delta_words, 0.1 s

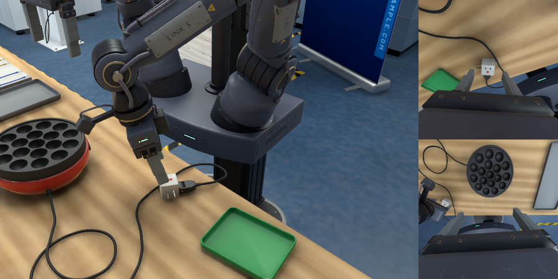R -290 280 715, 0 100 0, -78 0 63, 110. L -92 479 591, 25 97 6, -23 0 97, 62. Camera 552, 0 58 82, 100 -1 0

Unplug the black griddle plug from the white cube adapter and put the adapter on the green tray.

R right 0 L right 5 down 21 away 1
